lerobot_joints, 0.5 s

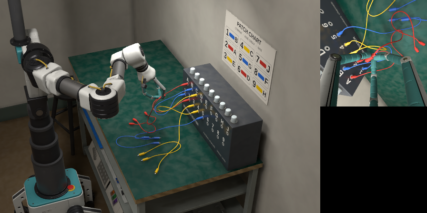R joints 102 66 -102 136 69 -75 -50, 547 -229 217, 42 5 -91, -51 84 -19, 5, tips 0 -13 198, 2 5 196, -7 5 199. Torso joints 366. Base. Camera -80 -1931 1489, 28 76 -59, 94 -35 0
{"j1.pos": 102.5, "j2.pos": 66.1, "j3.pos": -101.7, "j4.pos": 136.2, "j5.pos": 68.7, "j6.pos": -74.8, "j7.pos": -50.1, "grip.pos": 3, "thumb_x.pos": 0.0, "thumb_y.pos": -13.3, "thumb_z.pos": 197.9, "index_x.pos": 2.2, "index_y.pos": 5.1, "index_z.pos": 196.5, "middle_x.pos": -6.7, "middle_y.pos": 4.8, "middle_z.pos": 198.7, "t1.pos": 366.1, "forward.pos": 0.0, "left.pos": 0.0, "turn_left.pos": 0.0}

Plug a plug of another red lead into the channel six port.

{"j1.pos": 105.0, "j2.pos": 74.3, "j3.pos": -102.1, "j4.pos": 126.3, "j5.pos": 70.4, "j6.pos": -76.4, "j7.pos": -58.2, "grip.pos": 0, "thumb_x.pos": 0.0, "thumb_y.pos": 0.0, "thumb_z.pos": 193.7, "index_x.pos": -7.2, "index_y.pos": -4.1, "index_z.pos": 191.4, "middle_x.pos": 8.5, "middle_y.pos": -5.3, "middle_z.pos": 191.5, "t1.pos": 364.9, "forward.pos": 0.0, "left.pos": -0.3, "turn_left.pos": 0.0}
